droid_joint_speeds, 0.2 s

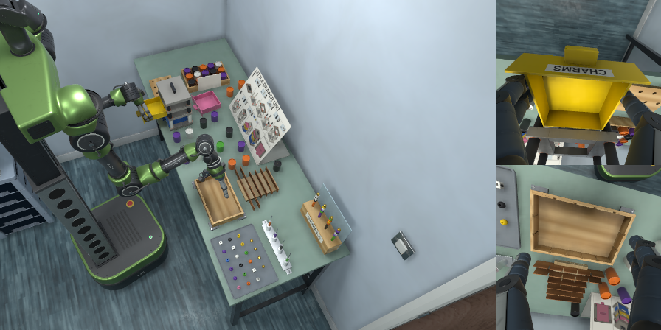R joints 14 2 111 -37 -97 -119, 458 -384 179, 0 0 -100, -9 100 0, 126, tips 0 -75 146, 12 74 147, -12 74 147. L joints -17 -16 120 -41 -93 -86, 415 200 136, 25 -5 -97, 19 98 0, 106, tips 0 61 146, 12 -62 147, -12 -62 147. Torso joints 732. Base. Camera 3 -1083 1669, 36 40 -84, 81 -59 7

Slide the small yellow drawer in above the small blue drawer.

[0.00, 0.00, 0.00, 0.00, 0.00, 0.00, 0.00, 0.000, 0.000, 0.000, 0.000, 0.000, 0.000, 0.000, 0.000, 0.000, 0.03, 0.22, -0.18, 0.00, -0.01, -0.04, 0.28, 0.000, 0.000, 0.000, 0.000, 0.000, 0.000, 0.000, 0.000, 0.000, 0.000, 0.000, 0.000, 0.00]
